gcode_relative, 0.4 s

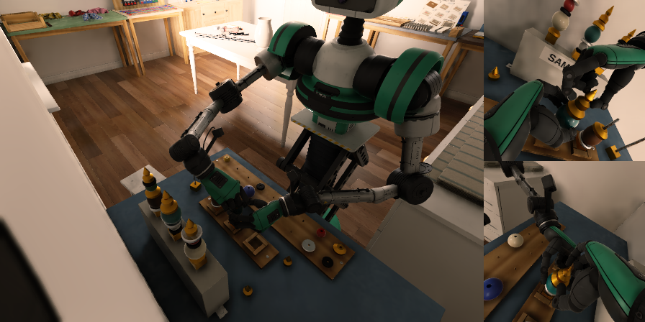R 494 16 134, -27 0 -96, -15 99 4, 21, tips 17 22 107, 17 72 108, 7 43 74, -10 41 66, -21 39 59. L 496 19 95, 31 -89 -33, -94 -33 1, 38, tips 14 -17 124, 24 -70 126, 6 -70 125, -10 -43 56, -22 -42 51. Base. Camera 797 381 702, -50 -56 -66, -75 66 1

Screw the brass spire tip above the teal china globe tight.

T1 G91 G1 X0.1 Y-0.2 Z-1.5 A0.0 B0.0 C0.0 S17.3
T1 M100 (thumb) 0.5 3.4 0.0
T1 M100 (index) 0.6 -3.4 0.9
T2 G91 G1 X0.0 Y0.0 Z0.0 A0.0 B0.0 C0.0 S23.4
